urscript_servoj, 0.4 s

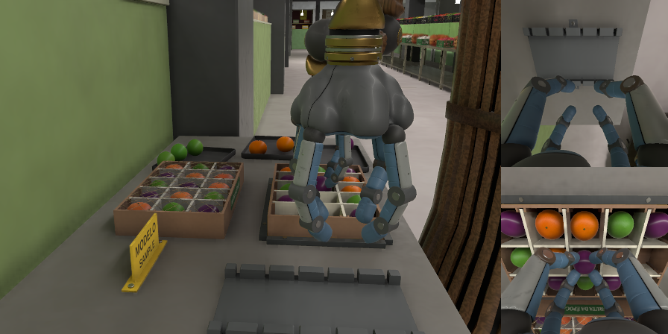R joints -14 9 -31 88 5 -95 21, 480 95 892, 0 0 -100, 92 40 0, 32, tips 0 -26 179, 25 0 178, 0 25 178, -25 0 178. L joints 66 72 -116 81 74 -63 47, 640 503 980, 0 0 -100, -92 -40 0, 55, tips 0 37 179, 37 0 179, 0 -37 178, -37 0 179. Torso joints 637. Camera 891 965 1195, -27 -92 -28, -96 28 0
servoj([-0.2365, 0.1588, -0.5386, 1.5281, 0.0792, -1.6637, 0.3671]) # right
rq_move(214) # right
set_thumb([0.000, -0.026, 0.179]) # right
set_index([0.025, 0.000, 0.178]) # right
set_middle([0.000, 0.025, 0.178]) # right
set_ring([-0.025, 0.000, 0.178]) # right
servoj([1.1453, 1.2637, -2.0179, 1.4222, 1.2968, -1.1035, 0.8237]) # left
rq_move(183) # left
set_thumb([0.000, 0.037, 0.179]) # left
set_index([0.037, 0.000, 0.179]) # left
set_middle([0.000, -0.037, 0.178]) # left
set_ring([-0.037, 0.000, 0.179]) # left
set_torso([0.637])

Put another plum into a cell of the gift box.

servoj([-0.2376, 0.1576, -0.5384, 1.5089, 0.0781, -1.6410, 0.3663]) # right
rq_move(232) # right
set_thumb([0.000, -0.025, 0.177]) # right
set_index([0.023, 0.000, 0.177]) # right
set_middle([0.000, 0.023, 0.177]) # right
set_ring([-0.023, 0.000, 0.177]) # right
set_thumb([0.000, 0.038, 0.179]) # left
